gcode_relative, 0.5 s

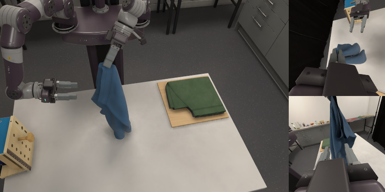R 483 -151 357, 7 99 -11, 100 -7 1, 50. L 498 -2 514, 49 -50 -71, -82 0 -57, 7. Base. Camera 1116 -8 1139, -58 15 -80, 18 98 5

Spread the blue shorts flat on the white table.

T1 G91 G1 X-0.3 Y0.2 Z-0.1
T2 G91 G1 X0.0 Y0.0 Z0.0 A0.0 B0.0 C0.0 S7.3
